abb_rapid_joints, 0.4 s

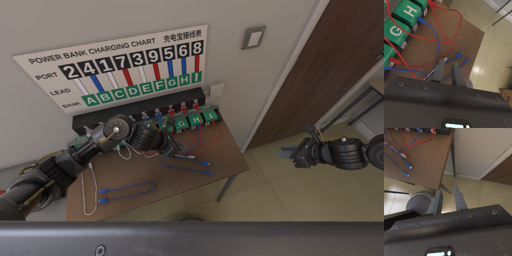R joints 60 77 -99 121 -21 -17 71, 420 -350 163, 43 40 -81, 68 -73 0, 27. L joints 32 25 -50 106 -63 -36 72, 458 40 127, 24 -57 -79, -84 -53 13, 19. Torso joints 937. Base. Head 0 56. Camera 121 0 770, 56 0 -83, 0 -100 0
T_ROB_R: MoveAbsJ [59.7,77.0,-98.9,121.3,-21.2,-16.9,70.8], vmax, fine, tool0;
T_ROB_R: g_MoveTo 27.3;
T_ROB_L: MoveAbsJ [32.2,25.5,-50.2,106.2,-63.0,-36.5,72.0], vmax, fine, tool0;
T_ROB_L: g_MoveTo 18.8;
Set_torso [936.8];
Set_base [0.0,0.0,0.0];
Set_head [0.1,56.0];

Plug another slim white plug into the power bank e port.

T_ROB_R: MoveAbsJ [59.7,77.0,-98.9,121.4,-21.2,-17.0,70.8], vmax, fine, tool0;
T_ROB_L: MoveAbsJ [35.4,23.0,-53.2,100.1,-65.9,-32.7,64.9], vmax, fine, tool0;
